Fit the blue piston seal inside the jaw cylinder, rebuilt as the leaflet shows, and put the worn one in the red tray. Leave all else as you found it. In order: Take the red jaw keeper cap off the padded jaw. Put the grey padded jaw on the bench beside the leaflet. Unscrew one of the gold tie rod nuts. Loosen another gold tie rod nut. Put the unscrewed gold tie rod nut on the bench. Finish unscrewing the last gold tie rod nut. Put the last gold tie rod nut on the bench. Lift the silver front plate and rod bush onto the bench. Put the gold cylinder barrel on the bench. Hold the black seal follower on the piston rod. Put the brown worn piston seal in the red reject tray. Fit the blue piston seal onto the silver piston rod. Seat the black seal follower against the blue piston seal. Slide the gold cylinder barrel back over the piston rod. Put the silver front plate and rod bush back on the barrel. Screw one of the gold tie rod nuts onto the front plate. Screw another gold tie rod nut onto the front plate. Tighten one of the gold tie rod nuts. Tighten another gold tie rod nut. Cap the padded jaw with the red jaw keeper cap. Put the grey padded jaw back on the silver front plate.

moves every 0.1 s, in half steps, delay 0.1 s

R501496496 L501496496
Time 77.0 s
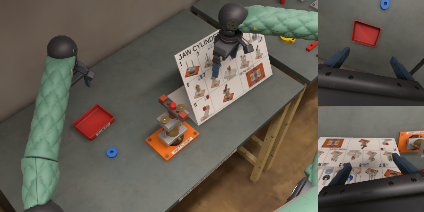C552 R552746484500600500438500421110e676704461 L422753458500600500438500421110e421734336

R501496496 B497497500
B490489500
B482478500
B474468500
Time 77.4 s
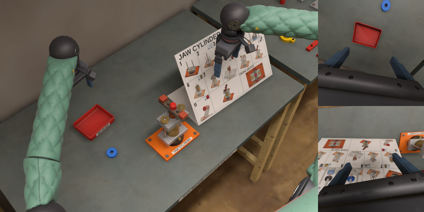C552 R556746485501600500438501421110e679705461 L425754459500600500439500421110e424734337

B467461500
B464457500
B464456500
B467461500
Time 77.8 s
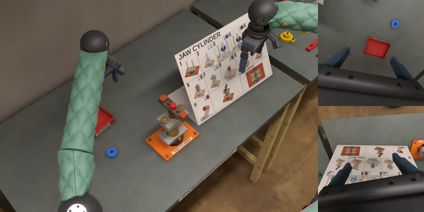C552 R579746490500600500439500421110e700705465 L449753464500600500438499421110e445734342

B471466500
L495500495 B479475499
B488486499
hold
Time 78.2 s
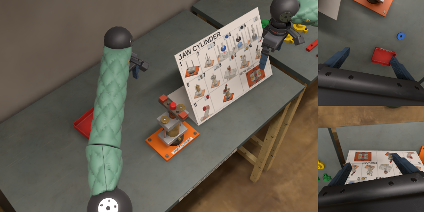C552 R595746493500600500438500421110e716704469 L465753467500600500438500421110e462734345

hold
hold
hold
hold
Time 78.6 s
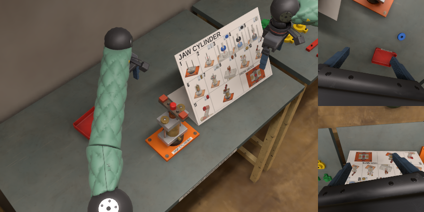C552 R595746493501600500438501421110e719704469 L465754467500600500438500421110e464735345

R502498499498502501500 L503496497
R494508507488508505500e488498507
R484522523474520512500e489504510
R481530539464532520500e491510510
